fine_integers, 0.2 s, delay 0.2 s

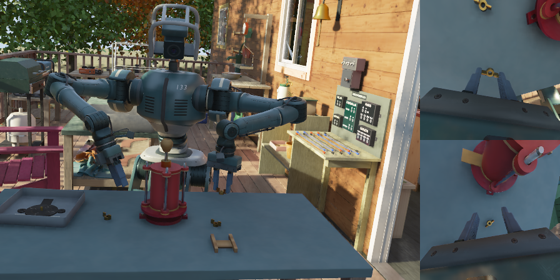R 527 -30 114, 5 42 -91, 73 60 32, 50. L 377 281 82, 0 -1 -100, -30 -95 1, 37. Base. Camera 1737 418 587, -96 -14 -24, -16 98 7
52736,-2987,11382,-11942,-26917,-6238,4997,37658,28115,8190,30983,-4818,87,3671,0,0,0

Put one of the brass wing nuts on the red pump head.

54787,-4274,9261,-9457,-29261,-3412,4997,38693,29918,12160,31420,-57,92,0,-12,1,-1
